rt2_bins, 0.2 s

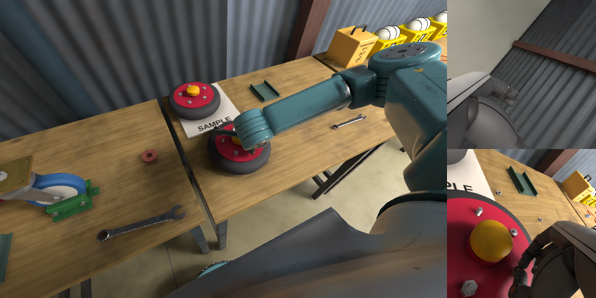R 411 -271 55, 0 1 -100, 56 -83 -1, 0, tips 17 39 105, 19 57 106, 7 44 69. L 434 438 631, 100 -9 2, -8 -96 -26, 96, tips 15 12 123, 21 -106 124, 4 -106 125. Base. Head -25 54. Camera 134 -31 534, 53 -25 -81, -42 -91 0

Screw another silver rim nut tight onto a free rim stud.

0 127 129 128 127 128 54 255 127 126 129 128 128 128 128 128 128 128 128 128 128 128 128 0 128 128 128 128 128 128 128 128 128 128 128 128 128 128
